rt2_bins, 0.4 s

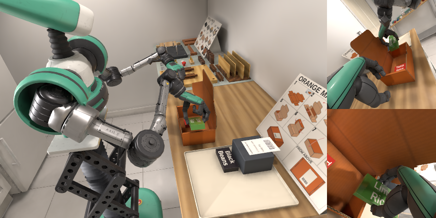R 464 -33 1004, -2 -37 -93, 100 -4 0, 51, tips 15 11 124, 23 77 126, 6 77 126, -10 42 56, -22 41 51. L 433 276 1025, 15 -38 -91, -33 85 -41, 36, tips 15 -21 124, 24 -73 125, 6 -73 125, -10 -40 66, -21 -39 59. Base. Camera 321 -757 1549, 1 84 -54, 99 -9 -12

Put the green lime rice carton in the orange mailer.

0 133 168 106 91 129 127 159 128 128 128 128 128 128 128 128 128 128 128 128 128 128 128 128 128 128 128 128 128 157 128 128 128 128 128 128 128 128 128 128 128 128 128 128 128 128 128 128
